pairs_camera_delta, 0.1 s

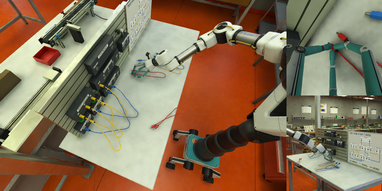R -72 -170 1110, -73 28 62, 68 41 61, 7, tips 0 -13 200, 9 -1 196, -9 -1 196. Base. Camera 899, 2 -49 -87

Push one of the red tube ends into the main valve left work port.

position x=+6 y=-8 z=-24 grip=+2 thumb thumb_x=+0 thumb_y=+2 thumb_z=+0 index index_x=-19 index_y=-4 index_z=-8 middle middle_x=+19 middle_y=-3 middle_z=-8 | base forward=+0 left=+0 turn_left=+0.0
